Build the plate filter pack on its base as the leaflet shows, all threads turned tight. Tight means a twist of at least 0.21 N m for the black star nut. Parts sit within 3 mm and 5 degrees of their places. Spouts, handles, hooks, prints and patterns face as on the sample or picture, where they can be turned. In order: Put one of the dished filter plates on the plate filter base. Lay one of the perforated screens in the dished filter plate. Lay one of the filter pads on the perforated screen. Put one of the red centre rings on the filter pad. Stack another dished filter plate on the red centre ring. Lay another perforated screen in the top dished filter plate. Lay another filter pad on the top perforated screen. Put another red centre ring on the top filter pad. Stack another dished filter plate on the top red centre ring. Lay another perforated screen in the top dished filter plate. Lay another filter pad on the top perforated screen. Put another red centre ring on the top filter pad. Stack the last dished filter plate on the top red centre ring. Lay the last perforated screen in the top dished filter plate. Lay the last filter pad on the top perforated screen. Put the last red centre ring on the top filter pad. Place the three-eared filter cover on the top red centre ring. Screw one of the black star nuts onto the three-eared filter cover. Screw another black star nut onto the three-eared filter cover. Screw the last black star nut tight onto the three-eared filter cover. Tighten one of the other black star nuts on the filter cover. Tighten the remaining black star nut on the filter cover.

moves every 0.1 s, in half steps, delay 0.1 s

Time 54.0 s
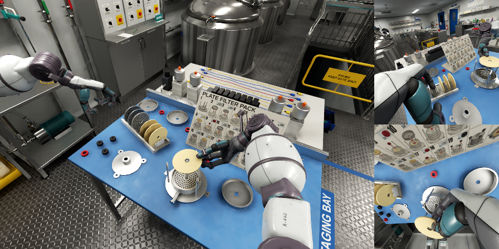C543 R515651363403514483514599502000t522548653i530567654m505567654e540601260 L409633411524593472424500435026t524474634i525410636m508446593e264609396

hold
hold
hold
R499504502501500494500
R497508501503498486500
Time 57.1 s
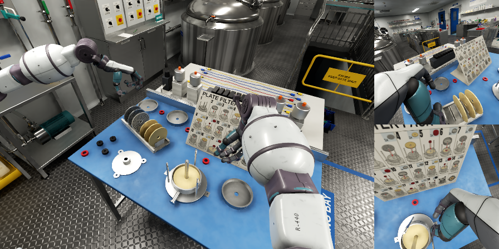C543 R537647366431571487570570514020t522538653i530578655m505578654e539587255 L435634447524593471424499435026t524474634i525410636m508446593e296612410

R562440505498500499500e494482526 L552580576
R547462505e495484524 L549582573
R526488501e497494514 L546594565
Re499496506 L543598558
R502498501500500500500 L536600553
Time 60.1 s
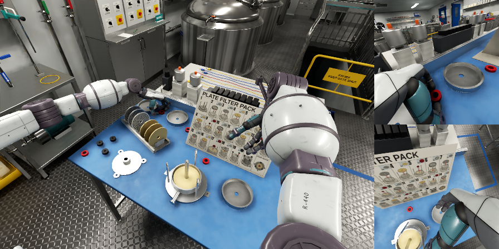C543 R552633367431571487570570513104t521496653i530621655m506620655e538582260 L461697483524593471424500435026t524474633i525410635m508446593e344638408

R501502503t501490497i500510497m500511498 Li499498501
Rt500490496i500511496m500511497
R503502504t500488494i500513494m500511495
Rt499488493i500512493m500511493
Rt499489493i500511493m500510493
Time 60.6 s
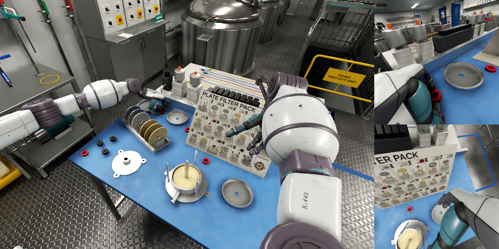C543 R552633367431571487570570513119t522479648i530636650m506637651e538582261 L461697483524593471424500435026t524474633i525410635m508446593e344638408

Rt497494495
Rt500497498
Rt501499499 Lt499497500i500503501
Lt500495500i501504500
Li501505500
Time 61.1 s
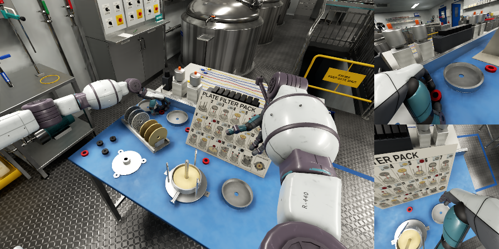C543 R552633367431571487570570513119t521471643i530645644m506646645e538582261 L461697483524593471424500435024t524473633i525411635m508446593e343638408

Li501505500
R499500502 Li500504501
Lt499498501i500504501
Lt499497501i500504501
Lt499496500i500505500
Lt499500500i500501500m500500499
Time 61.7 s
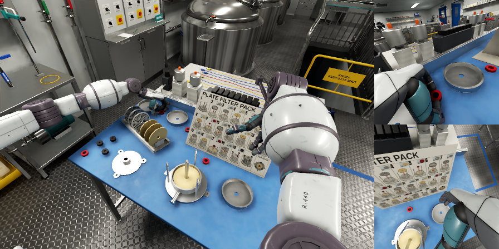C543 R552633367431571487570570513119t521471642i530645644m506646645e538582261 L461697483524593471424500435017t525469633i526418635m508446593e344638408

Lt500498499i501503499m500500497
Lt500495499i501505498m500501496
Lt500495499m500500496
L501498498t500494499i501507498m500500496
L502480496m500500496
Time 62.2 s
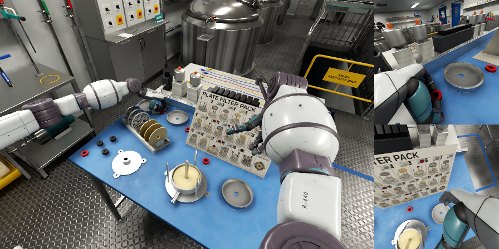C543 R552633367431571487570570513119t521471642i530645644m506646645e538582261 L461697483524593471424500435014t525467633i526419635m508446589e344638408

L506450483m500500496e475472510
L510416465t500496498i501505498m500500496
L515402441t499498499i500503499m500500496
L522404422500500500500i500504499
L529416407t500497499i501505498m500499497
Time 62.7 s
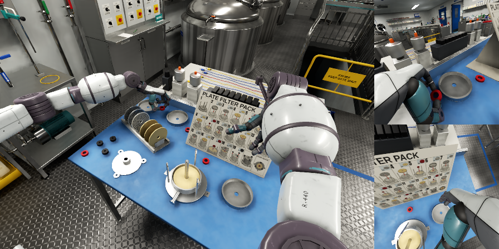C543 R552633367431571487570570513119t521471642i530645644m506646645e538582261 L464681475524593472424500435014t525467633i526418636m508446582e337631410

L533424400e473464509
L536436393t500496498i501507497m500499498
L535440390t501495498
L535448386m500499499
L536452384t500495498
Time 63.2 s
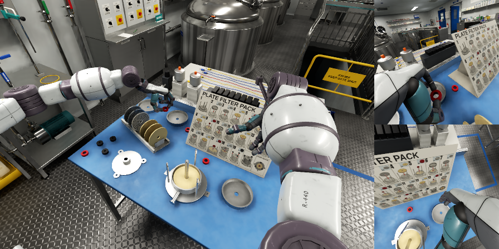C543 R552633367431571487570571513119t521471642i530645644m506646645e538582261 L472663449524593472424500435015t525467633i526419635m508445580e330624412

L538456385e512478503
L539462383e521476503
L540464381
L539470379
L539472379
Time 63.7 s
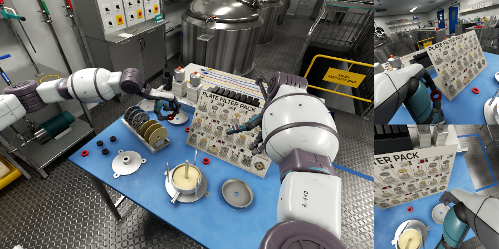C543 R552633368431571487570571513119t521471642i530645644m506646645e538582261 L482653420524593472424500435015t525467633i526419635m508444579e333619413

L539476379e546488498
L540480377e553486497
L540484377e558488495
L540490377
L540494377
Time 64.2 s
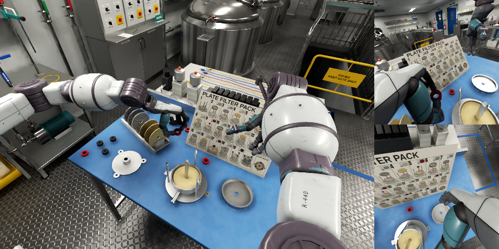C543 R552633367431571487570571513119t521471642i530645644m506646645e538582261 L492647389524593471424500435015t525467633i526419635m508444579e345617412

L538502381
L537510387e571502481
L528516409
L519516438
L508518470
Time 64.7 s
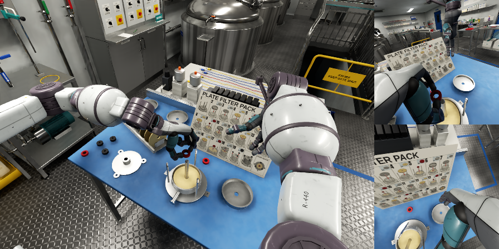C543 R552633367431571487570570513119t521471642i530645644m506646645e538582261 L501649362524593471424500435015t525467633i526419635m508444579e362617408

L503518490t501498499i501505499
L500514500500500500500t500499499i500504499m500501501
Lm500501502
Li501504498
Lm500500502
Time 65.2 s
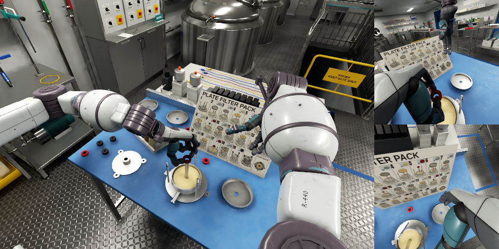C543 R552633368431571487570570513119t521471642i530645644m506646645e538582261 L501652360524593471424500435015t525467633i526418636m508445580e364620407

hold
hold
hold
L502504501
L502508501
L502510501
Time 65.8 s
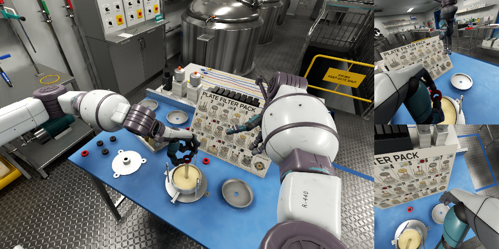C543 R552633368431571487570570513119t521471642i530645644m506646645e538582261 L502653360524593471424500435015t525467633i526419635m508445582e364620407

L500510500
L500510500
L500510500
hold
hold
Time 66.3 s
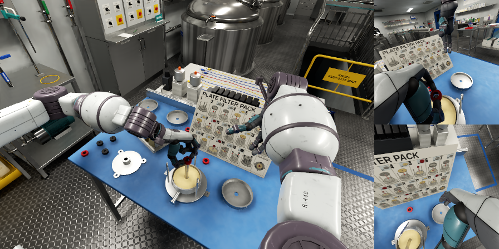C543 R552633368431571487570570513119t521471642i530645644m506646645e538582261 L502655360524593471424500435015t525467633i526419635m508445582e364621407

hold
L500518500
L500536500e496516498
L500558500t500498499e495526497
L500566500m500500501e494532495
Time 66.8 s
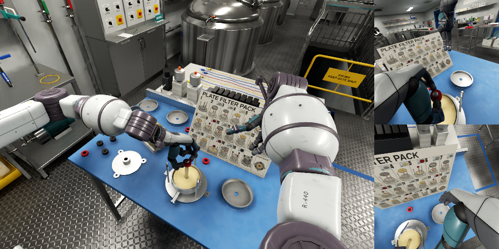C543 R552633367431571487570570513119t521471642i530645644m506646645e538582261 L502660360524593471424500435015t525467633i526419635m508445582e364624407

L500574500e493542492
L500572500e493542492
L500566500e495538491
L500558500e495532493
L500540500
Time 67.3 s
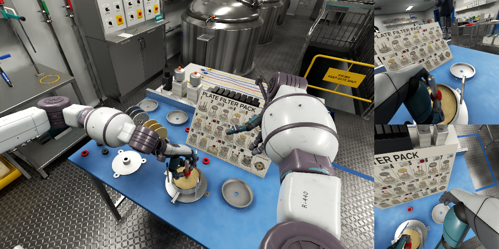C543 R552633368431571487570570513119t521471642i530645644m506646645e538582261 L502677360524593471424500435015t525467633i526419635m508445583e362633405

L500528500
L500512500
hold
hold
hold
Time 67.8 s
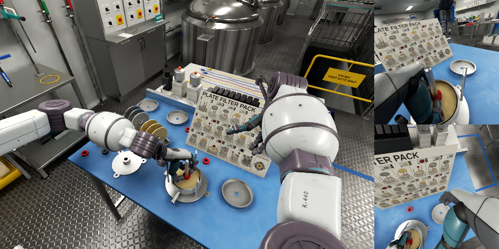C543 R552633367431571487570570513119t521471642i530645644m506646645e538582261 L502682360524593471424500435015t525467633i526419635m508445583e362636404

L500498500t500499500i500502500
L500494500t499500500i500501500
L500488500t500501500i500499500
L500482500
L500464500t500501499i500499499
L500442500t500502500i500499500e507466508
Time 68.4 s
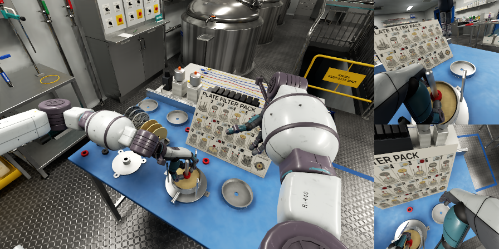C543 R552633368431571487570570513119t521471642i530645644m506646645e538582261 L502679360524593471424500435017t525468634i526417636m508445583e362635405

L500414500t501504500i500497499e510446512
L500394500i500498500e513436511
L497380505t500501500i500498500m500501504e507428512
L492382516t499498500m500501506
R500502500 L479400543t499498500i499499500m500500507
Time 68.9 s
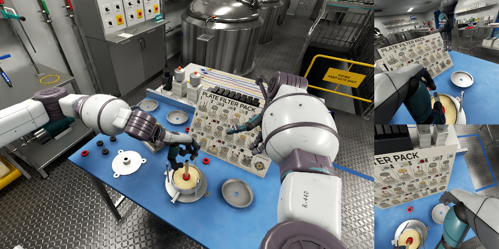C543 R552633367431571487570570513119t521471642i530645644m506646645e538582261 L501655361524593472424500435021t525472633i526414635m508446585e363623407

L467420573m500500506
L458440595e437464520
L454450604e430470520
L453462606m500500501e428480516
L451470605e431486513
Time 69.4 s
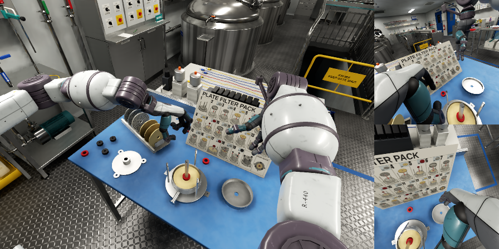C543 R552633368431571487570570513119t521471642i530645644m506646645e538582261 L492638381524593472424500435020t524470633i525413635m508446592e352612412

L454474604
L455480598
L466486579
L476494555
L489500528
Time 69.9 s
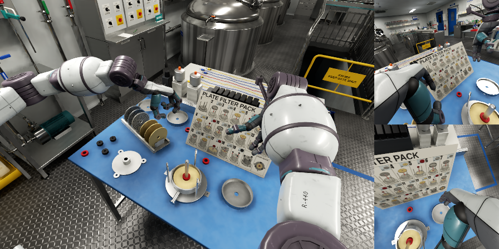C543 R552633368431571487570570513119t521471642i530645644m506646645e538582261 L482632404524593471424500435020t524470633i525413635m508446593e337610414

hold
hold
hold
hold
Lt500501501i500497501m500500501
Lt500514512i499480506m500497513
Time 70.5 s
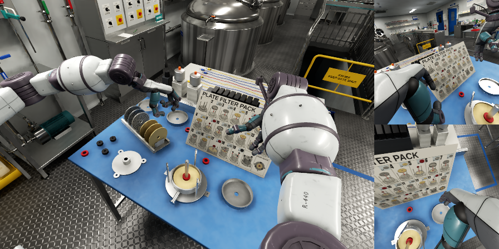C543 R552633367431571487570570513119t521471642i530645644m506646645e538582261 L481632406524593471424500435020t524470633i525413635m508446593e335610414

Lt499538516i500455505m498468539
Lt497559505i503445499m497427543
Lt496557488i506451490m498405524
Lt497537483i505471489m500426500
Lt499517486i503485493
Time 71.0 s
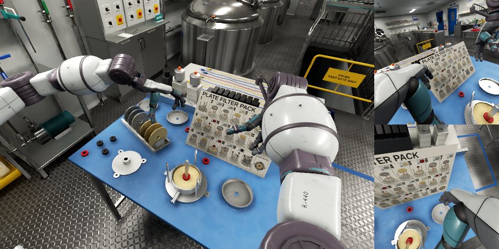C543 R552633367431571487570570513119t521471642i530645644m506646645e538582261 L481632406524593472424500435119t522527644i527355638m505379641e335610414

Lm500487494
Li500498499
Lt501501499
R500498496501500498500 Lt501492508i500504504m500503504
R501494489502498492500 Lt500488510i500507507m500507507
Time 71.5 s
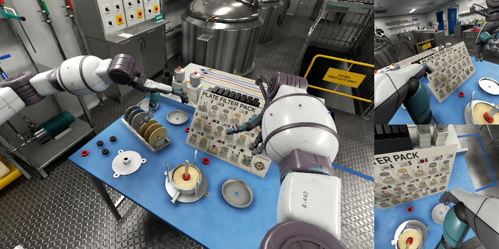C543 R552633368431571487570570513119t521471642i530645644m506646645e538582261 L481632406524593472424500435119t521544630i530340630m506340632e335610414

R501508480506496483500 Lt500489509i500510509m500510509
R499538470509494473500 Lt500491506i500511510m500511509
R498568463509492467500 Lt500491506i500512509m500511509
R500580462509492462500e506520427 Li500512508m500511508
R499584466510492461500e504520428 Li500512508m500511508
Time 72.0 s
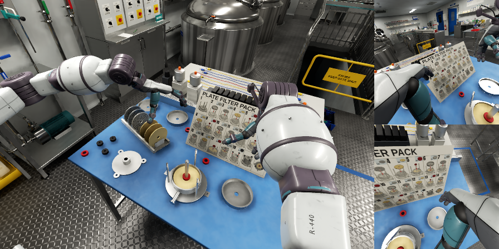C543 R552640362444582488580557519119t521471642i530645644m506646645e539584250 L481632406524593471424500435119t521529643i530354643m506354644e335610414

R498584468512492461500 Lt500498501i500511507m500511507
R496588467511492463500 Lt500498501i500511506m500511505
R497584465511492463500 Lt500496502i500511504m500511503
R498584463511492463500 Lt500493504i500511502m500511501
R498582463511492463500e497526452 Lt500491505i500509501m500510501
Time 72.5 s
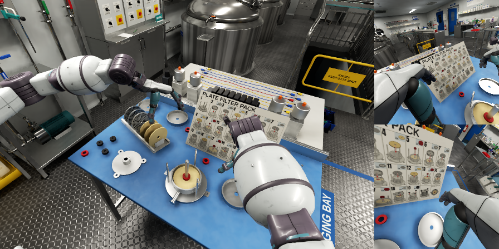C543 R553661354475597494592525529119t521471642i530646644m506646645e540591234 L481632406524593471424500435119t521523647i530371654m506371654e335610414

R498568468509492469500 Lt500489505i500508500m500510500
R498546472507494477500 Lt500488503i500508500m500510500
R501526480504498487500 Lt500488502i500510500m500511500
Lt500491500i500510500m500511500
Lt500492500i500511500m500511500
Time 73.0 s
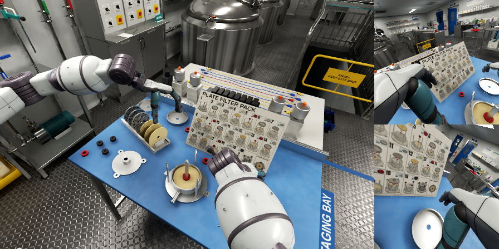C543 R554676347499600500594501535119t521471642i530646644m506646645e539596224 L481632406524593471424500435098t521506653i530387655m506387654e335610414

Lt500492500i500511500m500511500
Lt500490500i500511500m500511500
Lt500489500i500511500m500511500
Lt500489500i500511500m500511500
Lt500489500i500511500m500511500
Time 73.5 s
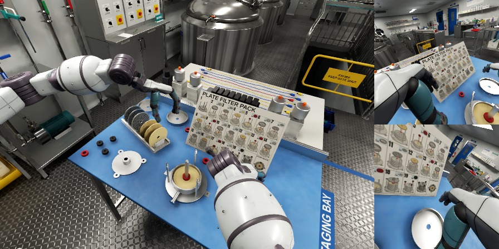C543 R554676347500600500594500535119t521471642i530646644m506646645e539596224 L481632406524593472424500435067t521492653i529404655m506405654e335610414

Lt500489500i500511500m500511500
Lt500489500i500511500m500511500
R499500497 Lt500489500i500505500m500505500
Lt500489500i500505500m500504500
Lt500488500
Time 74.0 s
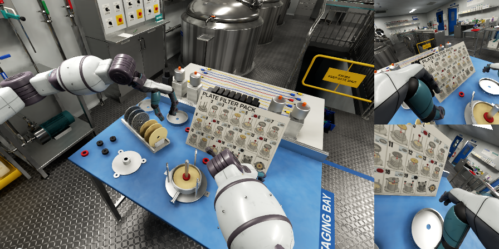C543 R554676346500600500594500535119t521471642i530646644m506646645e539596224 L481632406524593472424500435034t521476653i529421655m506421655e335610414

Lt500489500
Lt500497499i500503499m500502499
R500504500 Lt500499500i501500500m500501500
R502520501 Lt500498500
R504540502 Lt500497500i500501500
